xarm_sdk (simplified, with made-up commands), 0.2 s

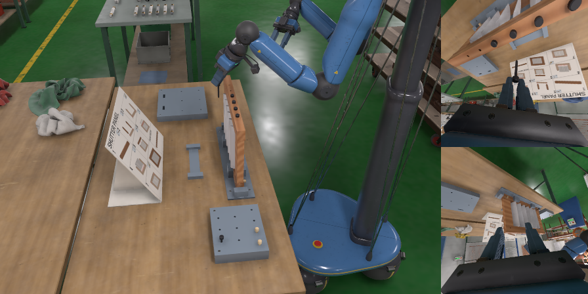R 403 -163 341, 25 69 -68, -94 34 0, 45. L 530 275 363, 51 -11 -86, 22 97 1, 12. Base. Camera 121 1463 982, 26 -77 -59, -95 -31 -2
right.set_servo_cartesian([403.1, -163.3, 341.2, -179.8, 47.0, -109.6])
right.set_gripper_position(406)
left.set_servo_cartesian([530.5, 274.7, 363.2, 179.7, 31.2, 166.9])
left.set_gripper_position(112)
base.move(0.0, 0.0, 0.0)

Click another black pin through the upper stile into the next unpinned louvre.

right.set_servo_cartesian([403.1, -163.2, 341.3, -179.8, 47.0, -109.6])
left.set_servo_cartesian([525.9, 234.5, 367.9, 180.0, 30.8, 161.1])
left.set_gripper_position(3)
base.move(0.1, 0.0, 0.0)
